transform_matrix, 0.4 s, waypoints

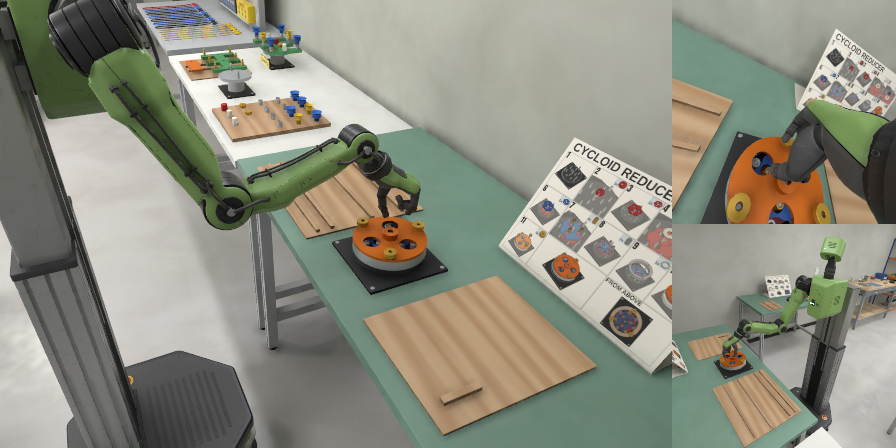R 610 -214 947, 4 7 -100, 96 -27 2, 23, tips 15 20 124, 16 73 125, 6 44 74, -10 41 66. Base. Camera 48 -1018 1570, 37 74 -56, 90 -44 2
matrix: 0.269 0.962 0.042 0.610 0.960 -0.271 0.068 -0.214 0.077 0.022 -0.997 0.947; gripper: 0.023; thumb: 0.015 0.020 0.124; index: 0.016 0.073 0.125; middle: 0.006 0.044 0.074; ring: -0.010 0.041 0.066
base: 0.000 0.000 0.000

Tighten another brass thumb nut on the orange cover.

matrix: 0.216 0.976 0.000 0.653 0.976 -0.216 0.000 -0.239 -0.001 0.000 -1.000 0.934; gripper: 0.024; index: 0.015 0.073 0.125
